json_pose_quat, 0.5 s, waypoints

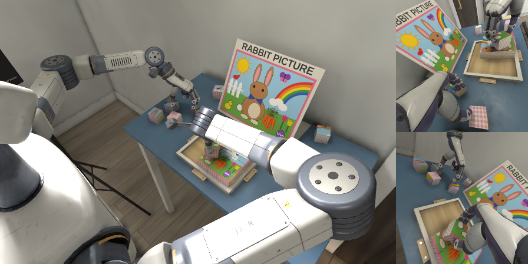R 496 -1 959, -1 0 -100, 84 55 -1, 40, tips 15 17 124, 24 72 126, 6 72 126, -10 43 56, -22 42 50. L 582 226 931, -23 -10 -97, -62 78 7, 54, tips 15 -12 124, 24 -81 125, 6 -81 126, -10 -41 67, -21 -39 60. Base. Camera 127 -376 1588, 44 52 -73, 69 -72 -10
{"right": {"position": [0.496, -0.001, 0.959], "rotation": [0.002, -0.475, -0.880, 0.004], "gripper": 0.040, "thumb": [0.015, 0.017, 0.124], "index": [0.024, 0.072, 0.126], "middle": [0.006, 0.072, 0.126], "ring": [-0.010, 0.043, 0.056], "little": [-0.022, 0.042, 0.050]}, "left": {"position": [0.582, 0.226, 0.931], "rotation": [0.127, 0.329, -0.936, 0.009], "gripper": 0.054, "thumb": [0.015, -0.012, 0.124], "index": [0.024, -0.081, 0.125], "middle": [0.006, -0.081, 0.126], "ring": [-0.010, -0.041, 0.067], "little": [-0.021, -0.039, 0.060]}, "base": [0.000, 0.000, 0.000]}

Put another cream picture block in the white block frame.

{"right": {"position": [0.480, 0.055, 0.951], "rotation": [0.001, -0.700, -0.714, -0.001], "gripper": 0.025, "thumb": [0.016, 0.034, 0.121], "index": [0.023, 0.063, 0.124], "middle": [0.006, 0.064, 0.123], "ring": [-0.010, 0.043, 0.055], "little": [-0.022, 0.041, 0.051]}, "left": {"position": [0.592, 0.324, 0.927], "rotation": [0.001, 0.137, -0.991, 0.001], "middle": [0.006, -0.082, 0.126], "ring": [-0.010, -0.041, 0.066]}}
